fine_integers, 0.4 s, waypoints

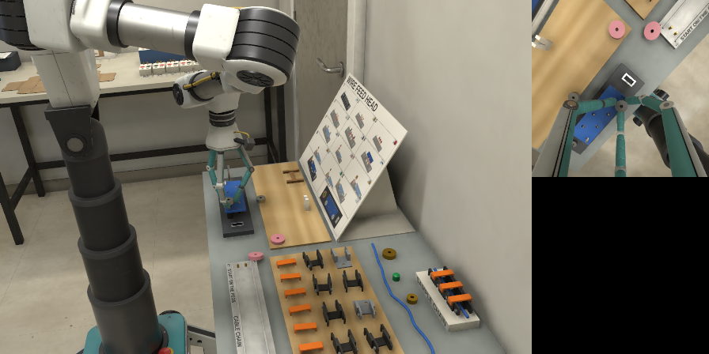R 315 -32 66, -2 -3 -100, -98 -17 3, 18, tips 0 -14 198, 14 8 199, -13 8 199. Camera 279 -1098 715, 11 87 -49, 99 -15 -5
31500,-3213,6648,23777,-19960,44,1792,0,-1420,19848,1439,823,19924,-1295,814,19891

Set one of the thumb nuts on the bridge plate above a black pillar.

31599,-3261,5816,23874,-20037,34,312,0,6,19350,-749,-314,19023,797,-120,19089
